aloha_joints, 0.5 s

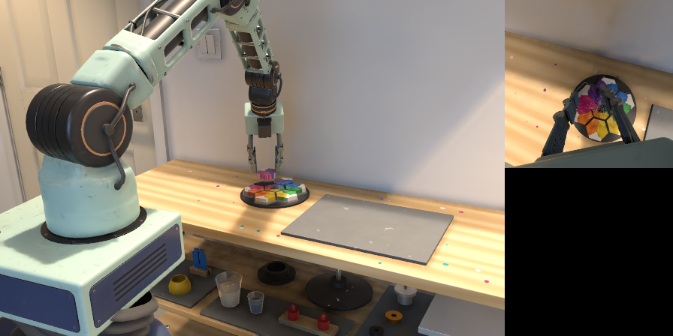R joints 13 56 19 78 -11 28 -20, 725 33 77, 36 16 -92, 41 -91 0, 48. Torso joints 406. Camera -522 -522 531, 85 41 -32, 42 -91 -5
[0.223, 0.975, 0.334, 1.355, -0.187, 0.486, -0.356, 0.35, 0.406]

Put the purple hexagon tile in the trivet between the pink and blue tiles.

[0.212, 1.018, 0.343, 1.321, -0.194, 0.483, -0.378, 0.29, 0.406]
